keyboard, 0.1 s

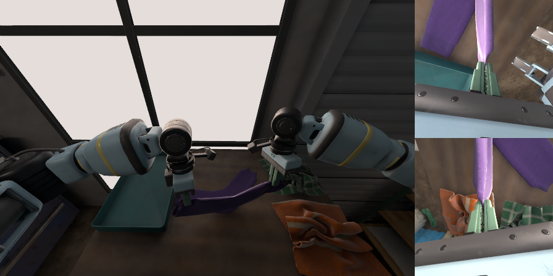R 223 397 276, 5 98 -21, -22 21 95, 4. L -60 397 211, 5 98 -21, 22 -22 -95, 3. Base. Head 0 38. Camera 551, 0 61 79, 100 0 0

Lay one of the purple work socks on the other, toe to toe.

R> a1 r1 w3 q1 z2 L> d1 r1 k1 q1 x3
